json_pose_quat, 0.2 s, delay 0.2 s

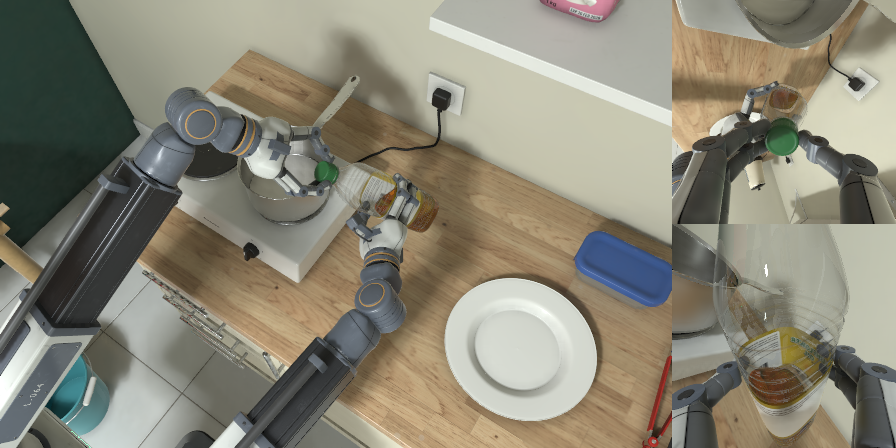R 797 -119 178, 83 51 -21, 51 -55 67, 74, tips 0 -46 145, 12 43 146, -12 47 147. L 721 -47 294, 48 -48 -74, 88 25 41, 26, tips 0 22 145, 12 -22 146, -12 -22 146. Camera 307 -434 1067, 38 34 -86, 57 -82 -7
{"right": {"position": [0.797, -0.119, 0.178], "rotation": [0.063, 0.620, 0.472, 0.624], "gripper": 0.074, "thumb": [0.000, -0.046, 0.145], "index": [0.012, 0.043, 0.146], "middle": [-0.012, 0.047, 0.147]}, "left": {"position": [0.721, -0.047, 0.294], "rotation": [0.362, 0.612, 0.703, -0.023], "gripper": 0.026, "thumb": [0.000, 0.022, 0.145], "index": [0.012, -0.022, 0.146], "middle": [-0.012, -0.022, 0.146]}}

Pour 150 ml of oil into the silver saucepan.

{"right": {"rotation": [0.063, 0.620, 0.473, 0.623], "gripper": 0.060, "thumb": [0.000, -0.013, 0.139], "index": [0.012, 0.015, 0.142], "middle": [-0.012, 0.018, 0.143]}, "left": {"position": [0.721, -0.048, 0.295], "rotation": [0.358, 0.549, 0.754, -0.053], "gripper": 0.011, "thumb": [0.000, -0.009, 0.130], "index": [0.012, 0.002, 0.136], "middle": [-0.012, 0.002, 0.137]}}
